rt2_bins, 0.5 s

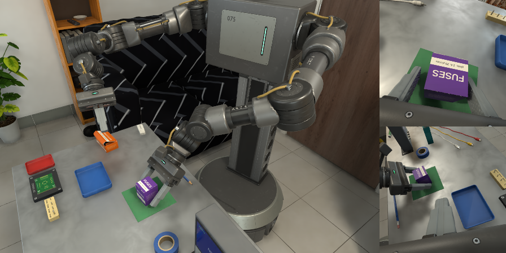R 684 -158 163, 36 67 -65, 88 -47 0, 0. L 703 34 21, 75 -14 -65, -19 -98 0, 72. Base. Camera 1022 450 624, -64 -51 -58, -63 78 0

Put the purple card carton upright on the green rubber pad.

0 128 128 128 128 128 128 255 122 129 144 128 128 128 89 128 128 128
